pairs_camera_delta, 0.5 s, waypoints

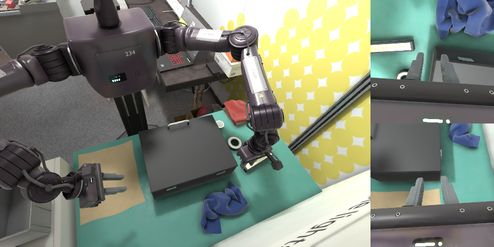R -207 193 582, 61 22 76, 37 77 -52, 30. L 248 163 728, -2 63 77, -93 27 -25, 30. Base. Camera 848, 6 -58 -82

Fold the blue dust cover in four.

R: position x=+0 y=+0 z=+0 | L: position x=-16 y=+74 z=+47 rotation rx=+4.1 ry=-1.5 rz=+0.9 | base forward=+0 left=+0 turn_left=+0.0
